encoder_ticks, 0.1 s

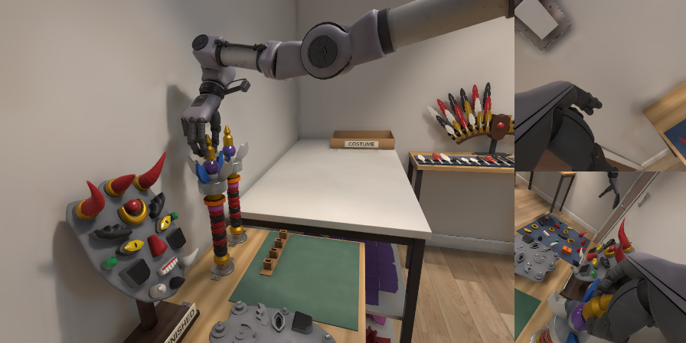R joints 71 14 30 43 -103 -88, 661 -320 350, 0 0 -100, 12 99 0, 24, tips 15 26 124, 22 66 126, 5 65 125, -11 40 66, -27 38 59. L joints 25 25 92 25 -80 1, 593 424 282, 0 0 -100, -100 0 0, 96, tips 15 12 123, 26 -105 124, 5 -106 125, -16 -106 122, -40 -102 103. Torso joints 650. Base. Camera 307 264 500, 35 -89 -30, -94 -34 -6
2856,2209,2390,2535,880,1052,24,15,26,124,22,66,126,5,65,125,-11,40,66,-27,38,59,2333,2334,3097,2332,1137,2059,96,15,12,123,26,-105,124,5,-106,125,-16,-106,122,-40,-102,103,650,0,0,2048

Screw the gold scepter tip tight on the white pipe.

2766,2221,2569,2567,873,1191,8,16,40,121,21,58,123,5,58,122,-11,40,63,-27,38,56,2334,2334,3097,2332,1137,2059,96,15,12,123,26,-105,124,5,-106,125,-16,-106,122,-40,-102,103,650,0,0,2048
